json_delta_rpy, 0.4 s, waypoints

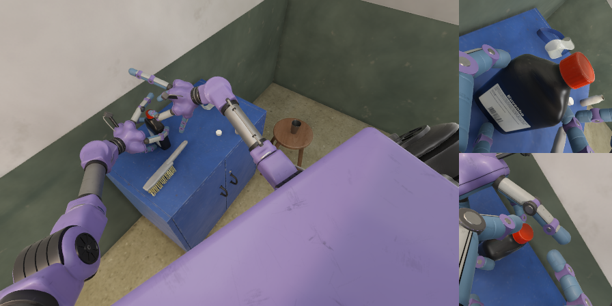R 752 -181 242, 68 60 -43, 66 -75 0, 54, tips 0 -37 179, 146 0 158, 0 37 179, -144 0 159. L 783 -144 128, 46 -81 -37, 19 -32 93, 195, tips 0 130 169, 57 0 183, 0 -112 178, -59 0 183. Camera 79 -41 839, 47 -33 -82, -57 -82 0

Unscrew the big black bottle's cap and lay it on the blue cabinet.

{"right": {"position": {"x": 24.3, "y": 23.0, "z": -47.5}, "rotation": {"roll": 2.3, "pitch": -2.3, "yaw": -7.4}, "thumb": {"thumb_x": 0.0, "thumb_y": -0.5, "thumb_z": -0.1}, "index": {"index_x": 0.2, "index_y": 0.0, "index_z": -0.2}, "middle": {"middle_x": 0.0, "middle_y": 0.2, "middle_z": -0.4}, "ring": {"ring_x": -2.6, "ring_y": 0.0, "ring_z": -2.5}}, "left": {"position": {"x": 0.0, "y": 0.1, "z": -0.1}, "thumb": {"thumb_x": 0.0, "thumb_y": -0.8, "thumb_z": -0.1}, "index": {"index_x": -12.8, "index_y": 0.1, "index_z": -2.4}, "middle": {"middle_x": 0.0, "middle_y": 0.3, "middle_z": 0.2}, "ring": {"ring_x": 11.3, "ring_y": 0.0, "ring_z": -1.7}}}
